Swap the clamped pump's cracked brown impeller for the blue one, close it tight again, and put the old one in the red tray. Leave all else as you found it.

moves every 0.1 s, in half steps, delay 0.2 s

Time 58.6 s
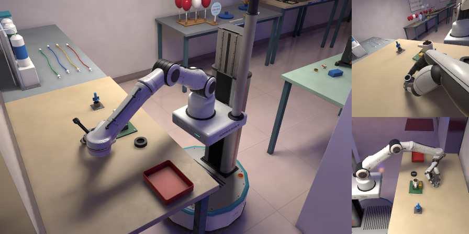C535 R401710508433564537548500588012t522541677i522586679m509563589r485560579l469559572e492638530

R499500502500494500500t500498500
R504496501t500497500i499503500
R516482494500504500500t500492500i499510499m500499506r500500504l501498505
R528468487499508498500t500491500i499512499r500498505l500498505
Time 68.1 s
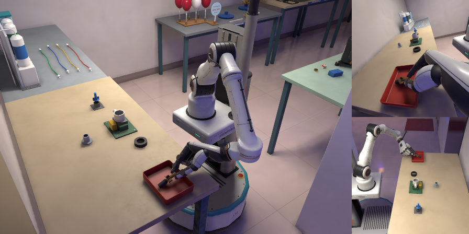C535 R502706448429561464454500589000t524552677i523580679m509563589r486561579l469560572e550619532

R500498500500506500500t500498500i499501500
R501494502t500498500i499501500
R512478509498500499500t500498500i499502500
R518462519498494499500t500495500i499507499m500499502r500499502l500499502
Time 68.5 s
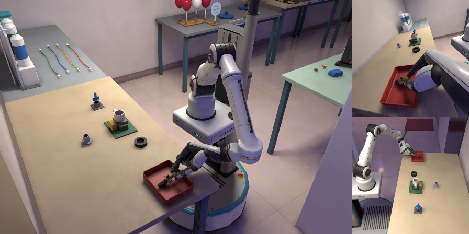C535 R502706448428561466457500590002t523550677i522582679m509563589r486561579l469560572e550620531

R495460540500496500500t499490500i499511499m500500506
R462468562t499486500i499515499m500499506r500497509l501497507
R440476575500504500500t499487500i500513500m500499511r500498506l502496506
R435478580500506500500t499493500r500496506l501498507
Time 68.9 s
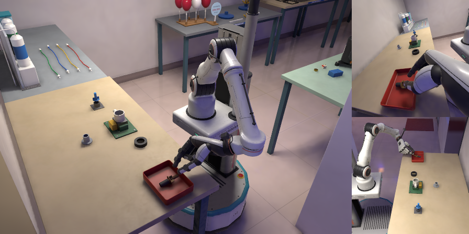C535 R502699454429561464455500589013t523542677i522590678m509563593r486560581l468559574e548612540

R432482581502506501500i500503500m499500507r500498505l501499505
R432484583502508501500l500501504
R432484583500508500500m500500503l501500503
R432484583500508500500m500500502r500501502
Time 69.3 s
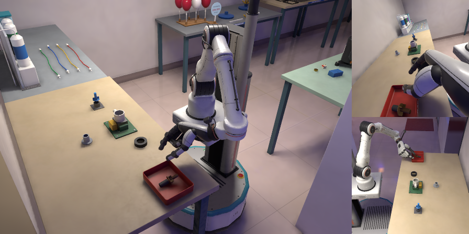C535 R488695472429561466457501590027t522533677i522601678m509562603r486556590l470555582e542604554

R432484583r500501502
R432486583501506502500r500501502
R431486585501508502500
R432486583502508501500
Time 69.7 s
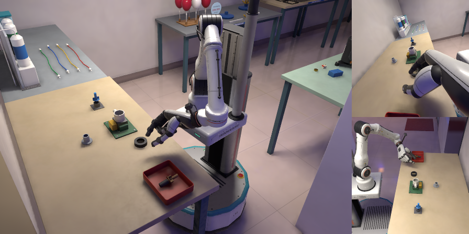C535 R473692490428561468460501592027t521533677i522601678m509562605r486557593l470555584e538599569

R431484585500508500500
R431486585499508502500
R434486583501508502500
R432486581
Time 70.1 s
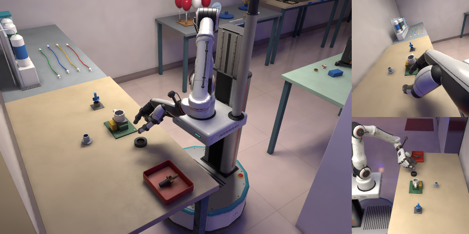C535 R458689508427561471464501593027t521533677i522601678m509562605r486557594l470555585e537597584

R432484583502506501500
R434486583500508500500
R432486583499508502500
R432484583502508501500
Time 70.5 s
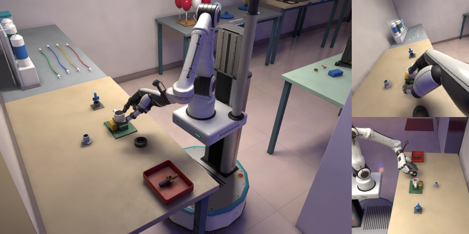C535 R443686526426562473466501594027t521533677i522601678m509562605r486557594l470555585e541597595

R432482583505508491500
R430480580507508483500
R432480575511506474500
R435480569513506466500
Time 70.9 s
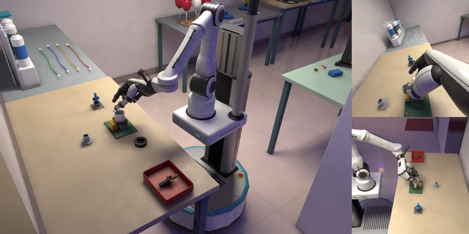C535 R428684544428566477470502595027t521533677i522601678m509562605r486557594l470555585e547597599

R439482562512506464500
R443484557512506464500
R441484556512506462500
R439484558511504459500
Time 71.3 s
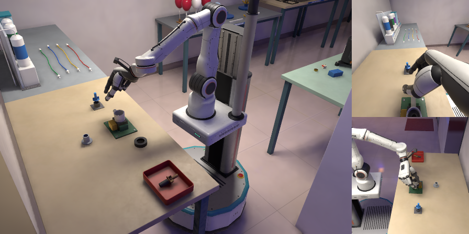C535 R416681560447584485474501596027t521533677i522601678m509562605r486557594l470555585e543596592

R439486558511504461500
R441488556512504464500
R446490554512504464500
R449492550509502467500
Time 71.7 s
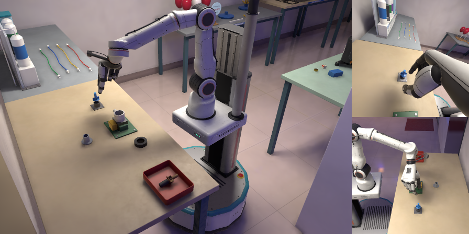C535 R404679573475597493477501597027t521533677i522601678m509562605r486557594l470555585e524598584

R460502539507502475500
R474510526506502485500
R488508513504500495500
hold
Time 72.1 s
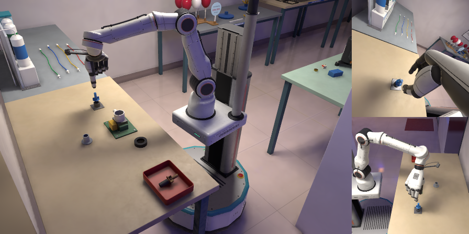C535 R396679583499600499479501598027t521533677i522601678m509562605r486557594l470555585e507603581

R502498501
hold
R502498501500500500500
hold
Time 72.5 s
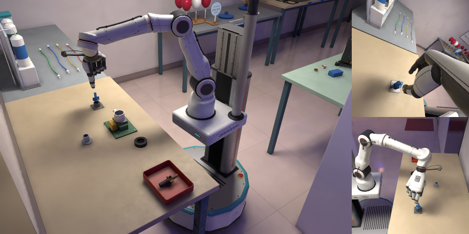C535 R395680584500600500479500598027t521533677i522601678m509562605r486557594l470555585e507603581

hold
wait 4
R504498499
hold
R502498501
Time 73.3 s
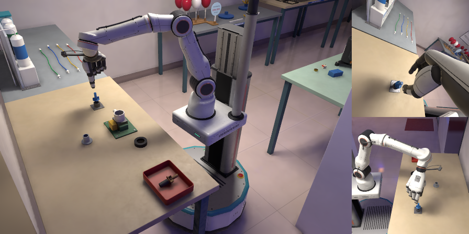C535 R395679584500600500479500598027t521533677i522601678m509562605r486557594l470555585e507603581

hold
R502500501t500504500i500497500
R502514501t500506500i500495500
R502530499t500506500i500494500
R504540499t500505500i500494500
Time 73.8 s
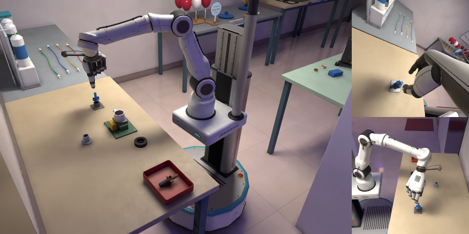C535 R395681584500600500479500598023t522536677i522599678m509562605r486557594l470555585e506603581

R504538499t500505500i500494500
R504536501502500501500t500505500i500494500
R502532501t500505500i500494500
R500526500t500505500i500494500
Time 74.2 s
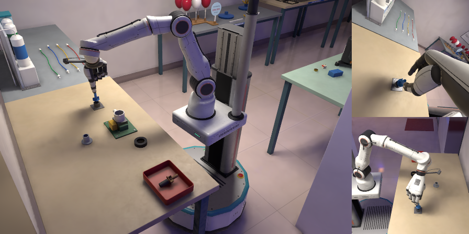C535 R396689584500600500479500598013t522543677i522592678m509562605r486557594l470555585e505603580

R502520501t499505500i500494500
R502510501t499505500i500493500
Rt500505500i501493500
R502498501t500506500i501493500
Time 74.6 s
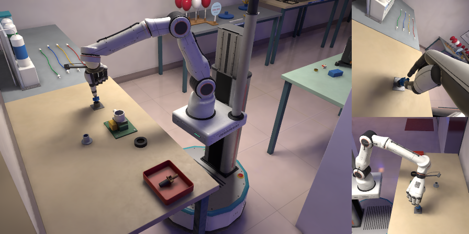C535 R395694584500600500479500598003t521549677i522584679m509562605r486557594l470555585e504604580

Rt500502499i500497499
Rt501509497i501491497m500500498r500500498l500500498
Rt502516494i503485494m500499495r500500496l500500496
Rt502520493i503481493r500500496l501500496
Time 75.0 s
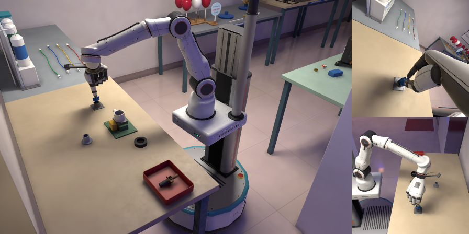C535 R395694584500600500479500598000t521550677i523581679m509562605r486557593l470555584e504604580

Rm500500495r500500496l501501496
Rt502519494i503480493m500500495r500500496l501501496
Rr500501496
R502494501m500500496r500501496l500501497
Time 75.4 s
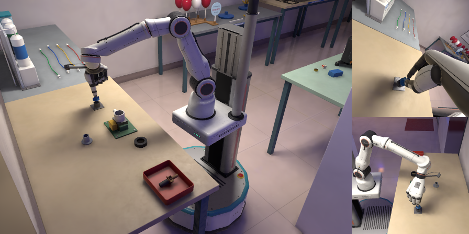C535 R395694584500600500479500598000t521552676i523580678m509562598r486557588l470556579e504604580

R502474501i503481493m500500496r500501496l500501497
R505454497
R515446483500496500500m500500496r499501497l500501497
R530450467500490500500
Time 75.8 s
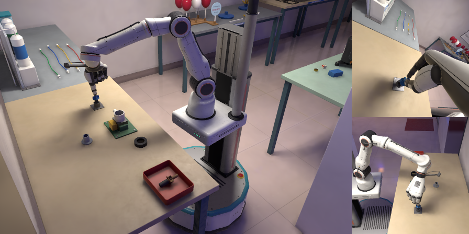C535 R396689584500600500479500598000t521551677i523580679m509562594r486558583l470558575e506603580

R547456449500486500500m500501497r499502498l500501498
R560464433498482499500
R566468425498480499500m500502498r500502499l500501499
R566468425500480500500
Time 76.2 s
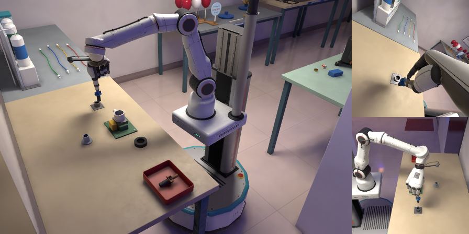C535 R405680573500600500469500595000t521551677i523580679m509563590r486559581l469559573e516600580

R564468426501480498500
R564470426499480498500
R564472426499480498500r499501499
R561474428499480498500
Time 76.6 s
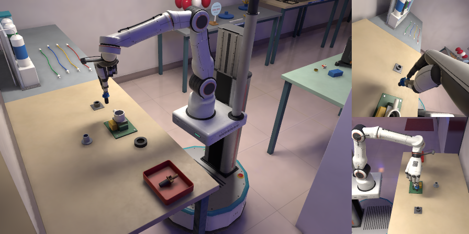C535 R419673556499600501455499589000t521551677i523580679m509564589r486560580l469560572e527597582

R558476431499480498500
R552482438497482497500
R536500460497488497500
R517518482
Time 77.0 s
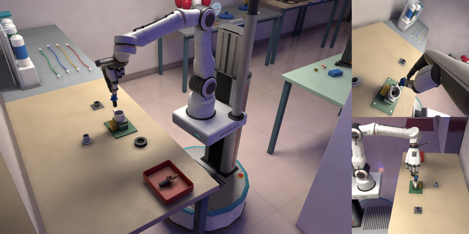C535 R431668540499600501442499582000t521551677i523580679m509564589r485561580l469560572e533597584

R505518495
hold
hold
hold
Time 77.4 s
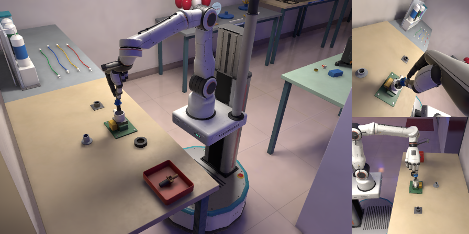C535 R433671538500600500441500580000t521551677i523580679m509564589r485561580l469560572e533597584

R500498500
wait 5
R499500502
hold
hold
hold
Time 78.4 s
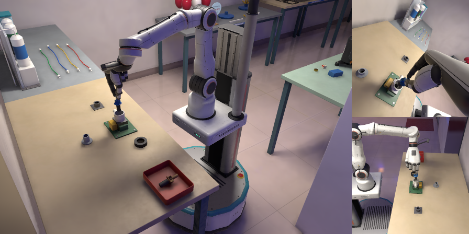C535 R433671538500600500441500580000t521551677i523580679m509564589r485561580l469560572e533597584

R499514502
R500532500500498500500
R500542500
R501544502
R501544502
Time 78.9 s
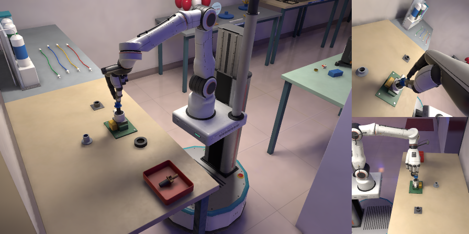C535 R433677537500600500440500580000t521551677i523580679m509564589r485561580l469560572e532597584

R501542502499500502500
R499536502
R500530500
R500524500
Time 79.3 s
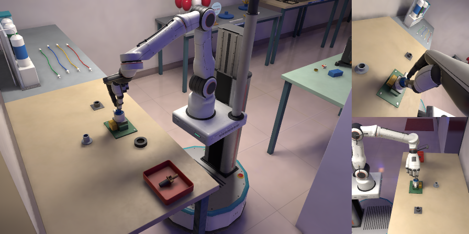C535 R433687538500600500440500580000t521551677i523580679m509564589r485561580l469560572e531597583

R501518502
hold
R501502502
hold
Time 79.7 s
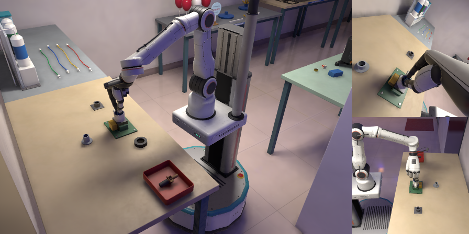C535 R433690538500600500440500580000t521551677i523579679m509564589r485561580l469560572e530597582

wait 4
R499504502500502500500t502510497i502490497
R499504502500504500500t500501500i500499500
R502504501501506498500t500499500i500501500
R502500501500506500500t500499500i499502500
R497478497499504504500t500498500
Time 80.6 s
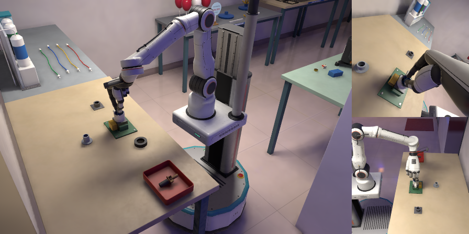C535 R433690537499600500441500581001t521550677i523580679m509564589r485561579l469560572e530597581

R494458490496506507500t500498500i499503500
R487468474489524518500t500492499i499509499m500497504r500498505l501498504
R477492456483544531500t501488500i499514500m500499505
R474510445486552538500t501484500i499517500m500499510r501496506l501497508
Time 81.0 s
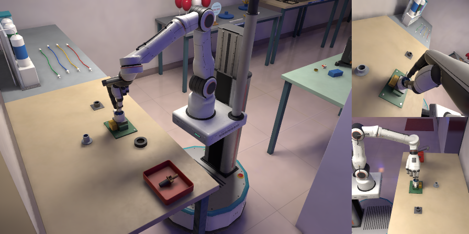C535 R432685535495600497447500585004t521548677i522582679m509564589r485561580l469560572e530597581

R472516443488554538500t500486500i499515500m500501507r500498507l500499505
R472520443491554539500t500492500m500500504r500499506l500500505
R473524441496552538500m500500503r500501505l501500502
R475526441500550537500i500501500m500500503r500500503l501500502
